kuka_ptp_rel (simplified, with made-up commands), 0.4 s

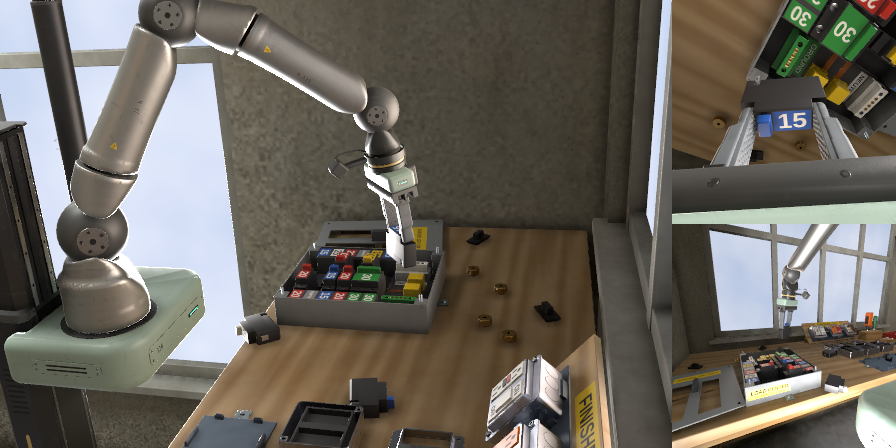R joints -31 22 -11 104 9 46 -21, 525 199 189, 13 9 -99, -58 81 0, 49. Torso joints 550. Camera 779 -1079 703, -26 90 -36, 97 25 -7

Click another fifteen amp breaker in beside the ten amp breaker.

PTP_REL {A1 -18.54, A2 3.06, A3 -5.67, A4 0.21, A5 -4.19, A6 -2.68, A7 42.68}
GRIP(39.2)
